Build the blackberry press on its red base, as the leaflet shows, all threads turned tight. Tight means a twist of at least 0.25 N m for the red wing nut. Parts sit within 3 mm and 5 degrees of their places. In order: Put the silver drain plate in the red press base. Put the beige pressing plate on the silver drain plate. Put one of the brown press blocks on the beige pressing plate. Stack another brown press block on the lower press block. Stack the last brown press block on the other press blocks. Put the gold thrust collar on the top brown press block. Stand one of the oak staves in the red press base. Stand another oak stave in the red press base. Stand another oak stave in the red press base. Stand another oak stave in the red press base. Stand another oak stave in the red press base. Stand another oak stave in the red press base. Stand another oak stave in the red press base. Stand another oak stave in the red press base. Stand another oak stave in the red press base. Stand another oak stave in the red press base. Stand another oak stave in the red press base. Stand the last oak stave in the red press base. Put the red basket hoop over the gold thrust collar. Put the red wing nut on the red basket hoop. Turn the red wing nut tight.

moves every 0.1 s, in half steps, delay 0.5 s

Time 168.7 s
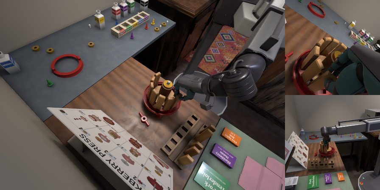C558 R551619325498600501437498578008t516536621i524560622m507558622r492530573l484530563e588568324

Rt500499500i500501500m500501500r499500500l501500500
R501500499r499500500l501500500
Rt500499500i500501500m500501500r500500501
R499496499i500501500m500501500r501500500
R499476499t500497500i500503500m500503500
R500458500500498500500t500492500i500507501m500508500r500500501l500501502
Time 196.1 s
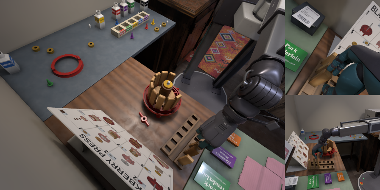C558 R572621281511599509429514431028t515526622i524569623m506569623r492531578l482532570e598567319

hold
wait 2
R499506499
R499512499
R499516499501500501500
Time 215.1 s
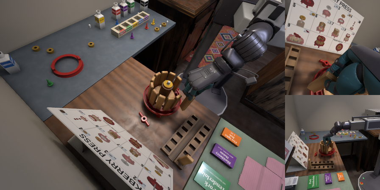C558 R561610324500600498405499470007t515536621i523559622m506559622r492529571l484530563e603560355

hold
R500500497501500499500
hold
hold
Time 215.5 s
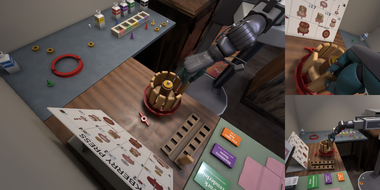C558 R560613340500600499401499485007t515536621i523559622m506559622r492529571l484530563e604562366

hold
hold
hold
R500502497
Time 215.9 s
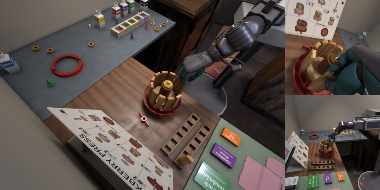C558 R559613341499600499401499486007t515536621i523559622m506559622r492529571l484530563e604563366

hold
R500500497
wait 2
R496502499499504501500
R493504499499506501500
R494504497497506500500
R496504499
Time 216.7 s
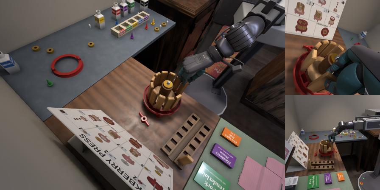C558 R559613341500600499401499486007t515536621i523559622m506559622r492529571l484530563e604563366

R497508497500502500500
R499512499
R500518500
R500522500
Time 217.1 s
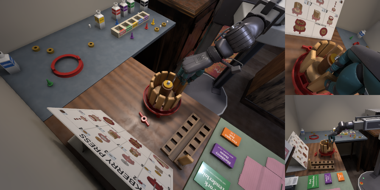C558 R559614341499600498401499488007t515536621i523559622m506559622r492529571l484530563e604563365

R500520497
R500516497
R499510499
hold
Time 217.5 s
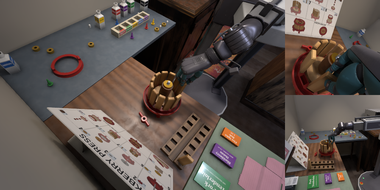C558 R558616341499600498400499490007t515536621i523559622m506559622r492529571l484530563e604565365

hold
hold
R501502499t501510496i499495499m500495498r500500499l500500501
Rt500501500i500501500m500500501r500500501l500500501
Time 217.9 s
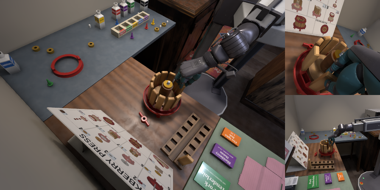C558 R558620340499600498400499490007t515536621i523559622m506559622r492529571l484530563e604568365

R499500499t500499500m500501500r500500499l501500500
Ri500501500r500500499l501500500
R499500499t500500499i500501500m500501499r500500499
R500496497t500499499i500501500
R501478499t500495500i500505501m500505500l500500501
R500458494t500492500i500509500m500508500r499501503l499501504
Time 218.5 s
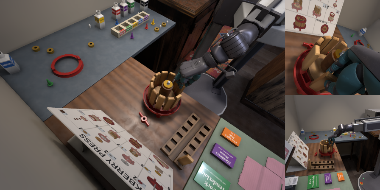C558 R558620341499600498400499490010t515535622i523560622m506560623r492529572l483529563e604569365

R499450475500492500500i500508500
R499454450500484500500r499502504
R497474422500478500500i500501499r500501503l500501503
R496494402501476499500t500500501r500501503
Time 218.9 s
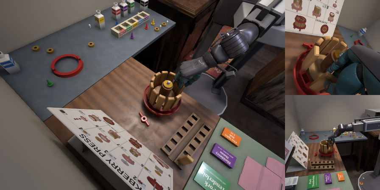C558 R558620340499600498400499490012t515534621i523561623m506561622r492529571l484529563e604568365

R497508395501474499500l500501502
R496514397500474500500l500501502
R497516411500476500500m500500501l500502503
R497516422500478500500l500501502
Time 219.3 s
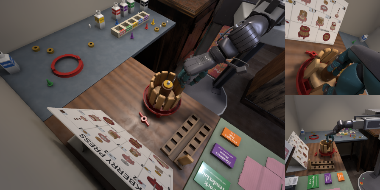C558 R558609333499600498402499482028t515526621i523569623m506569622r491531575l482530566e603560361

R497520417499478499500
R496524405499478499500
R497524398499478501500
R497524398499476501500
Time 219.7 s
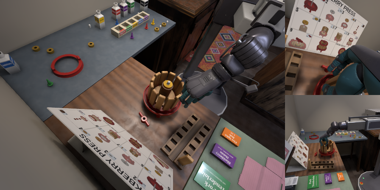C558 R558611311500600499407500464028t515526622i523569623m506569622r491531578l482531569e599560345

R496526402500474500500
R497528408500476500500
R498526428499482499500
R497522452499486499500
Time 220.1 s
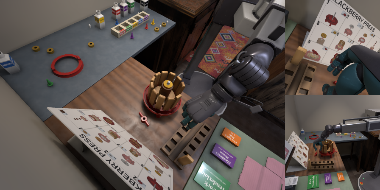C558 R557615292501600500414500449028t515526622i523569623m506569623r491531578l482532570e594564331

R500514476
hold
R500500500
hold
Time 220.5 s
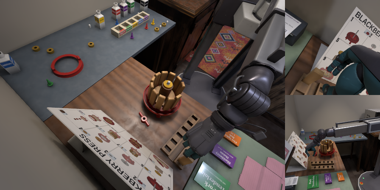C558 R557620273500600500424500435028t515526622i523569623m506569623r491531578l482532570e590569314

hold
hold
hold
R499500501
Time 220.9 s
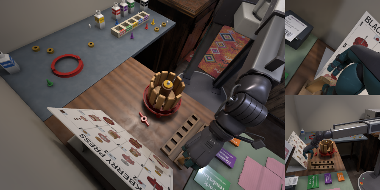C558 R557623266501600500428501431028t515526622i523569623m506569623r491531578l482532570e588572308

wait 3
R500514500t500504500m500496500
R500528500t500506500i500498501m500494500
R500532497m500494500
R500528497501498501500t500505500i500496500m500494500
R499516499t500505499i500494499m500494499
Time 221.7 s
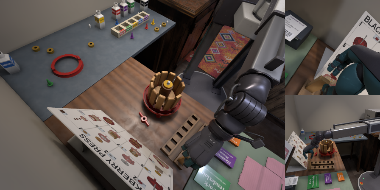C558 R556623267501600500428500431028t515526622i523569623m506569623r491531578l482532570e588572309

R500506500500500500500t500505500i500492499m500494500
Rt500504500m500494500
R500500500t500499500m501500500
Ri500501500m500501499
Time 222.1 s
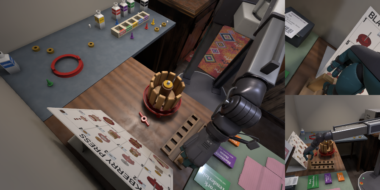C558 R556628267501600500428500431020t515531622i523568623m506564623r491531578l482532570e588576309

Rt501511496i500498499m500494497r500499498
Rt502519493i499493499m499489496r500499496l501499497
Rt503524490i498489497m499486494l502499496
Rm499486494r500499496
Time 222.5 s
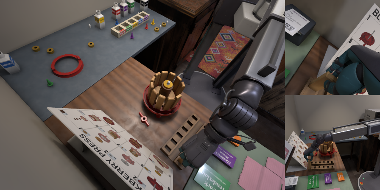C558 R556630266500600500428500430011t515534622i523561623m506559624r491531578l482532570e588578308

Rt502522490r500499496l502500496
Rr500499496l502499498
Rt502523490
Rl501499500
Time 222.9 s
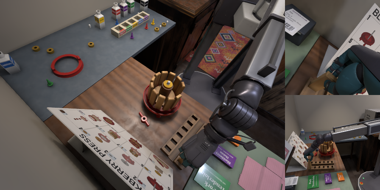C558 R556630266501600500428500430009t515535622i524560622m506558623r491531577l482532569e588578308

hold
hold
hold
hold
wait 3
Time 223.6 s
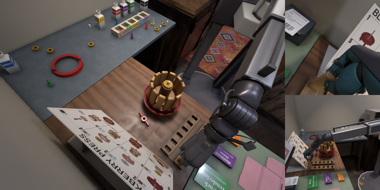C558 R556630266501600500428500430007t515535622i523559622m507557623r492529572l484530563e588578308

R500474500
R500448506500502500500
R504432528500512500500
R510428552500522500500
R518428570500528500500
R521432581500530500500
R521434584500528500500
R522434587500526500500
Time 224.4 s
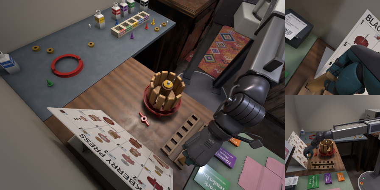C558 R557623268500600500427500432007t515535622i523559622m507557623r492529572l484530563e588573309

R520434585503528500500
R519432584503528500500
R513428581500528500500
R507424579500530500500
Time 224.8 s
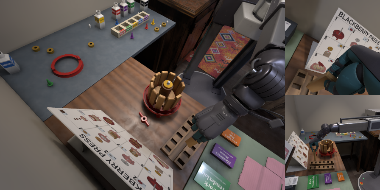C558 R560607284500600499414500448007t515535622i523559622m507557623r492529572l484530563e595559320

R498420574501530499500
R489416566503528500500
R481412561503526500500
R476420554501526499500
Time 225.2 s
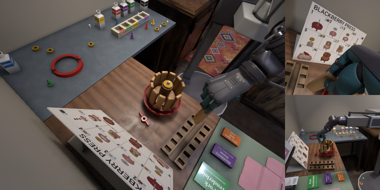C558 R565593302500600499406499467007t515535622i523559622m507557623r492529572l484530563e604547333

R474472550501530499500
R477534544501532501500
R483578531501530501500
R492600517503528500500
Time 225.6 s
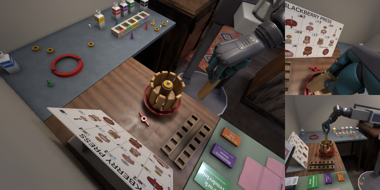C558 R564574318500600499401499488007t515535622i523559622m507557623r492529572l484530563e607532344

R498608509503528500500
R499606504500528500500
R499604501500526500500
R500600500500522500500
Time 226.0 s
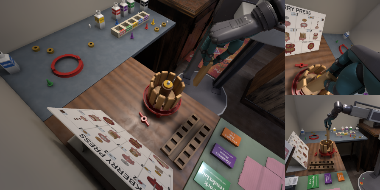C558 R560571328500600499400500508007t515535622i523559622m507557623r492529572l484530563e603527348

R500582500500516500500
R500558500500510500500
R500530500
hold
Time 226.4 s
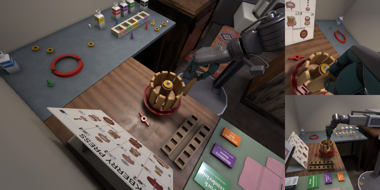C558 R559597331499600499405500532007t515535622i523559622m507557623r492529572l484530563e603546345

hold
hold
hold
hold
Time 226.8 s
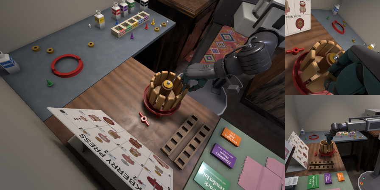C558 R559613331499600499409499542007t515535622i523559622m507557623r492529572l484530563e602562342

R493502499503494500500
R489502501503488500500
R489502501503488500500
R492504500503492500500
R494508500
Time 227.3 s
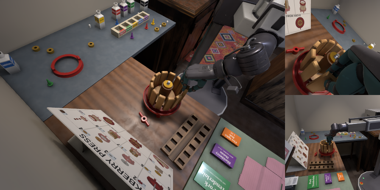C558 R559613331499600500409499541007t515535622i523559622m507557623r492529572l484530563e602563342

R499512499500498500500
R499518499
R500522500
R500520500
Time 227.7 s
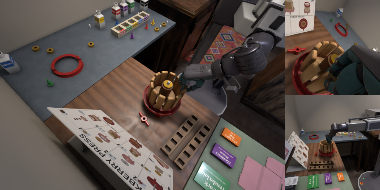C558 R557613331499600501407499535007t515535622i523559622m507557623r492529572l484530563e601563343

R500516497
R500510497
hold
hold
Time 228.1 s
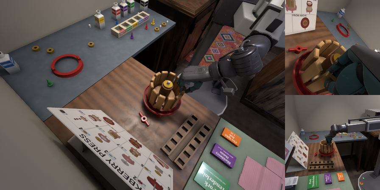C558 R557617332499600502406499533007t515535622i523559622m507557623r492529572l484530563e600565343

hold
Rt501512496i499495499m499493497r500500499l500500501
R500502500t500499500i500501500m500499500r500499500l501500500
R500500500m500501500r499500500l501500500
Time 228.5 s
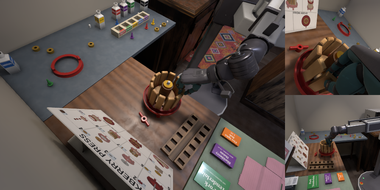C558 R557620331499600502406499533007t515535622i523559622m507557623r492529572l484530563e600568343

Ri500501500r500501500l501500500
R499500499t500500499i500501500m500501499r500501500
R499496499i500501500m500501499r500500499
R499478499t500496499i500505500m500505499l500500501
R499460501t500492500i500508501m500510500r500500502l499501504
R489446512500494500500t500493500i500508500r500501503
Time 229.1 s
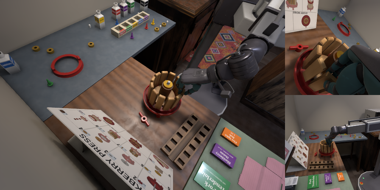C558 R557620332499600502406499533011t515533623i523560622m507558624r492529573l484530563e600568344

R477444525500488500500i501504500r500501503
R460454547500484500500t500499500r500501502l500501502
R447472565500482500500r500501502l500501502
R443488570500482500500l500501502
